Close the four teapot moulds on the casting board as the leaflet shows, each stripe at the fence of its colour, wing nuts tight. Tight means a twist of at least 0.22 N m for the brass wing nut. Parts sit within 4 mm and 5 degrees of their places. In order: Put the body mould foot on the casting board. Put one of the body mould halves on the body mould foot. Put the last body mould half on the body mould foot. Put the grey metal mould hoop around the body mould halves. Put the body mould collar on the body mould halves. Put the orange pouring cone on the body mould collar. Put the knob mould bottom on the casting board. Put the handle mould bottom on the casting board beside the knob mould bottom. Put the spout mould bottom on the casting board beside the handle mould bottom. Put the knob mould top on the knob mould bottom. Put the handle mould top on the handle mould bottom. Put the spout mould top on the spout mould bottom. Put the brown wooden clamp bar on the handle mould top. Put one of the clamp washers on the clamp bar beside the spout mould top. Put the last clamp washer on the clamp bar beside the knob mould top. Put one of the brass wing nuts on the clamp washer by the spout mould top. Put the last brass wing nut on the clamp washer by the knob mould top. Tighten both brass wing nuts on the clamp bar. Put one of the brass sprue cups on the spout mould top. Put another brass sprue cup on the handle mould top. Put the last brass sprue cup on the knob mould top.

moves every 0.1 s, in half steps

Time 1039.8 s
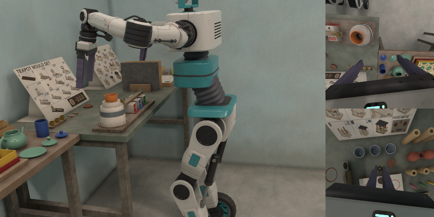C516 R462586834478596514553500585016e538522785 L414564587479598502490500401128e479514528

R499500497 B500500454
B500500465
R498500499 L501500498 B500500476
R498500499 B500500488
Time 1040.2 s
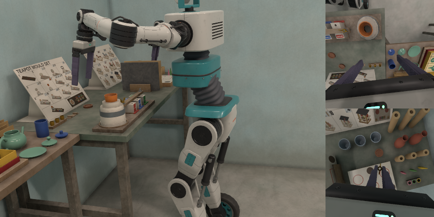C516 R480586842479596516561500579016e554522786 L409564600479598504480500402128e465514536

R496500499 L501500498
L501500498
hold
hold
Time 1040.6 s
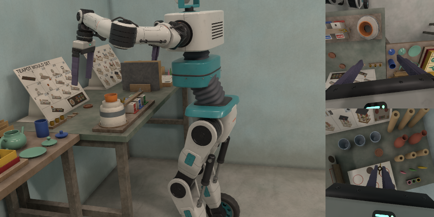C516 R479586841480596517561499579016e554522785 L409564599479598504480500402128e465514537

R500488500
R498476493500496500500
R497466475500482500500
R492460452500466500500
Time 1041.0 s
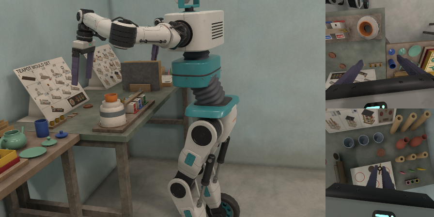C516 R479580838478596515554499584016e555521786 L409564599479598504480500402128e465514537

R488462425500448500500
R486470403499432497500
R485476394498426499500
R485476392498426499500
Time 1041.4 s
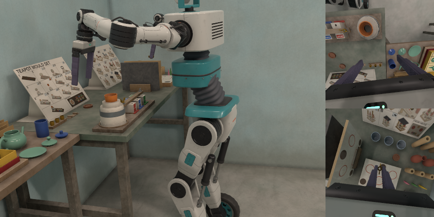C516 R476574817474596504507498600016e561519786 L409564599479598504480500402128e465514537

R488476391498424499500
R485474392498424499500
R485476392498424499500
R488480391499424497500
